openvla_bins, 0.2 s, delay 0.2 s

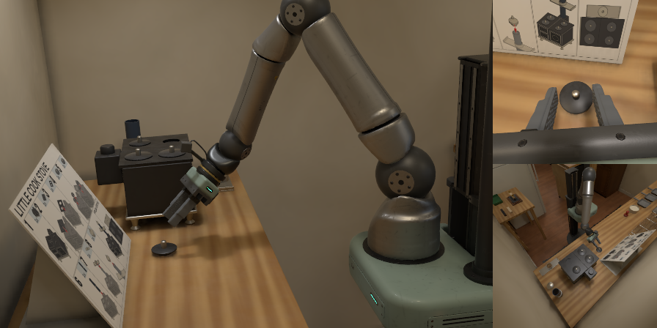R -173 122 1389, -66 75 -4, -35 -26 90, 42. Base. Camera 606, -5 -95 -30

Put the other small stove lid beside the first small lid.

128 129 128 128 128 128 97 128 128 128
